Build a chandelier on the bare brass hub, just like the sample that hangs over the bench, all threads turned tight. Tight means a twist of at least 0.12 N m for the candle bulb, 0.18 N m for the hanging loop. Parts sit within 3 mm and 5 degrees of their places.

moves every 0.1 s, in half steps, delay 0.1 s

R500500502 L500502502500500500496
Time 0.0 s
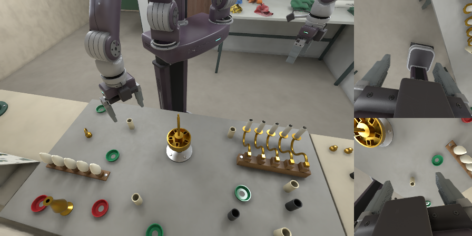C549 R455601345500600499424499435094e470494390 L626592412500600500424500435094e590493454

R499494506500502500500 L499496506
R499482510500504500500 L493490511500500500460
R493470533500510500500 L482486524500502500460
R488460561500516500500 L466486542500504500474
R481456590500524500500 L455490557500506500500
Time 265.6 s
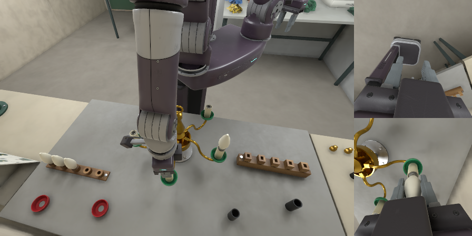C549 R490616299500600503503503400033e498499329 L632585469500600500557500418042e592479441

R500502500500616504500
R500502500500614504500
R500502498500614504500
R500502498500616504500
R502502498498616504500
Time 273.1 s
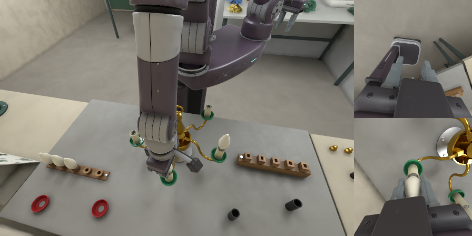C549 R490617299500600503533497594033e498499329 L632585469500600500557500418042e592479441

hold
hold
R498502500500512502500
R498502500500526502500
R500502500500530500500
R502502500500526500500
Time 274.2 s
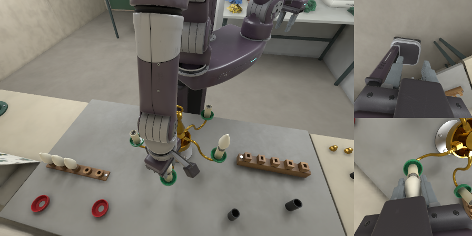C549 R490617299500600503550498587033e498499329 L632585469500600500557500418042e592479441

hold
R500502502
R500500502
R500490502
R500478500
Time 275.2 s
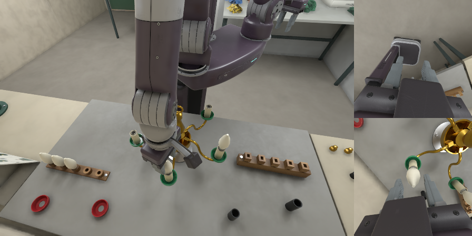C549 R490603299500600502549498587047e500492336 L632585469500600500557500418042e592479441

R502472476500432498504
R503486468500414498500
R505494465500408498500
R505498465500406498500
R505500465498406498500
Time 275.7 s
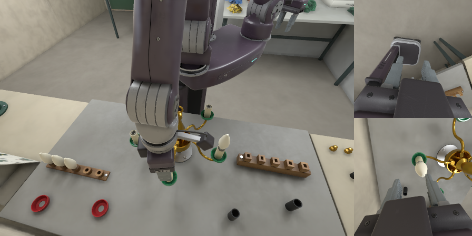C549 R491597292499600502486498599053e501489337 L632585469500600500557500418042e592479441

R505502467498412498500
R505504469498422498500
R504506476498444498500
R503508486500464500500
R501506494500482500500
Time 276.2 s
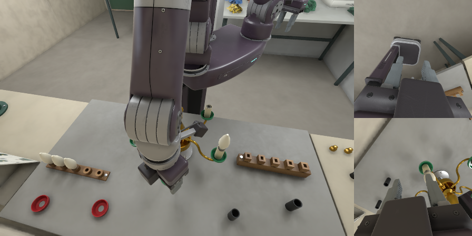C549 R492597284500600500428500569053e501492333 L632585469500600500557500418042e592479441

hold
hold
hold
B498499498
B491495494
B481489487
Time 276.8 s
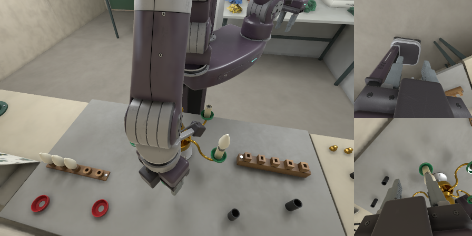C549 R492598284500600500424500565053e501493332 L632585468500600500557500418042e592479441

B470484479
B460479472
B452475467
B446472463
B441470459
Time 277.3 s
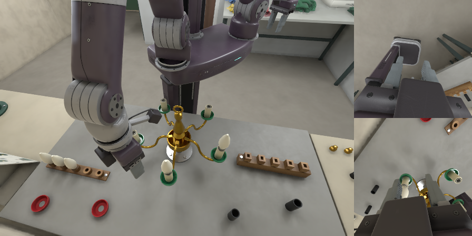C549 R464598296500600500430500571053e477492344 L618585469500600500550500413042e576479445

B439469457
B439469457
B440470458
B443471461
B449473465
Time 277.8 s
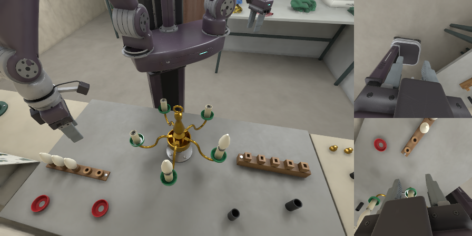C549 R420598321500600500440500580053e435493369 L596585472500600500538500407042e549479455

B456477470
B464482475
B474486482
B485492489
hold
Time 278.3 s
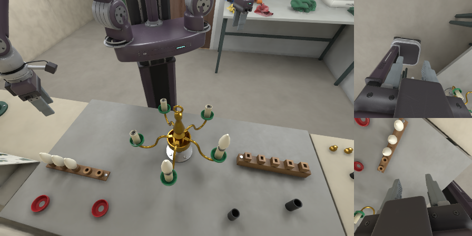C549 R386598348500600500449500586053e409493391 L577585478501600500527500404042e531479465

hold
hold
hold
hold
R493500495500490500500
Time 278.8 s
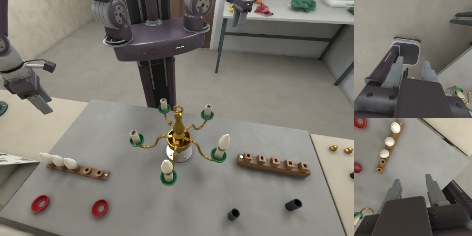C549 R383598350500600500451500587053e408493392 L577585477500600500526500403042e530479465

R492504481500474500500
R490524461500450500500
R487546449500426498500
R485558445500408498500
R483562449498400500500
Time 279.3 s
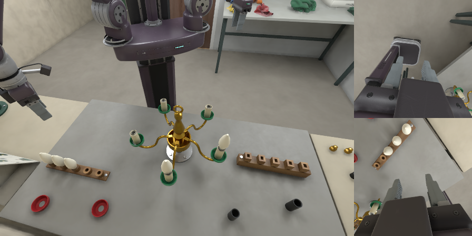C549 R381602343500600501425500566053e405498386 L576585478500600500526500403042e530479465

R486562455498398500500
R488564459498398500500
R488564459498398498500
R488566459498398498500
R488570459498404500500
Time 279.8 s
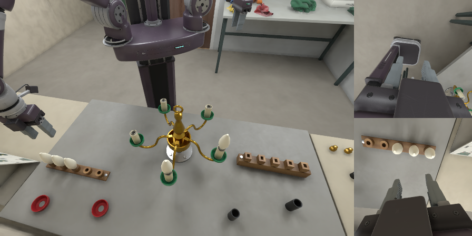C549 R377618331501600501402501481053e400514375 L576585477500600500526500403042e530479465

R488572463498414500500
R491558473498436500500
R494540484496460500500
R499520494496482500500
hold
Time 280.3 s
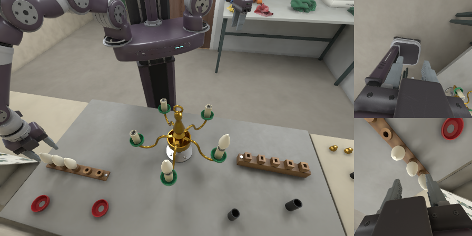C549 R375633323501600501434501425053e398530368 L576585477500600500526500403042e530479465

hold
hold
hold
hold
R504512502
R508526501
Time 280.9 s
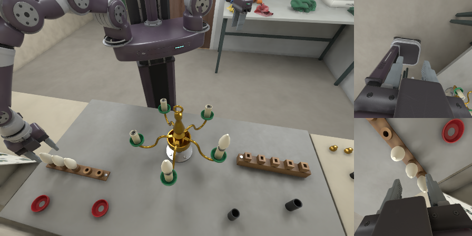C549 R375634322501600500436500423053e398531368 L576585477500600500526500403042e530479465

R508546499
R504560500
R502568502
R502564502
R500552502
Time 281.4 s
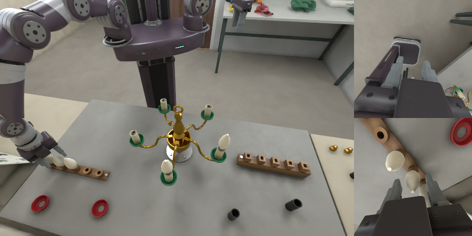C549 R376646322501600500436501423053e397540366 L576585477500600500526500403042e530479465

R500538502
R500520502
hold
hold
hold
hold
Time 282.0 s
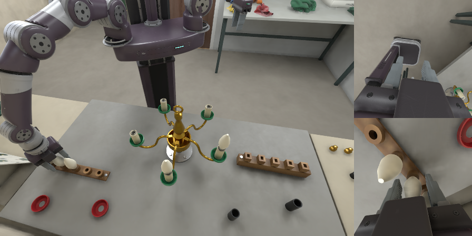C549 R376654322501600500436500423053e397547365 L576585477500600500526500403042e530479465

hold
hold
R502500502
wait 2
R500500502
R500500502500500500460
R500500502500500500460
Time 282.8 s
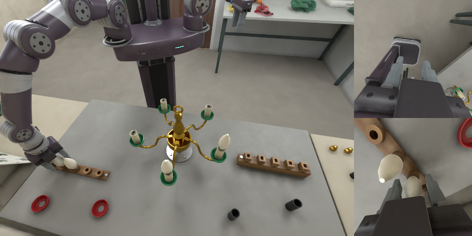C549 R376654322500600500436500423052e397547365 L576585477500600500526500403042e530479465

R500502500500500500462
hold
R502498502
R502488502
R502474504500498500500
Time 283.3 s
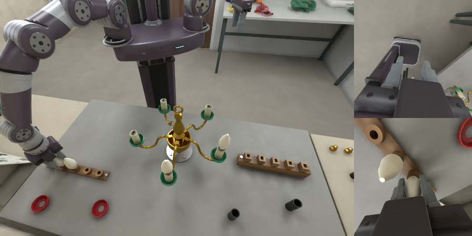C549 R376653322501600500436500423033e397547365 L576585477500600500526500403042e530479465

R507454513500488500500
R519438530500474500500
R540432554500452500500
R558436579500434500500
R571444589502418498500
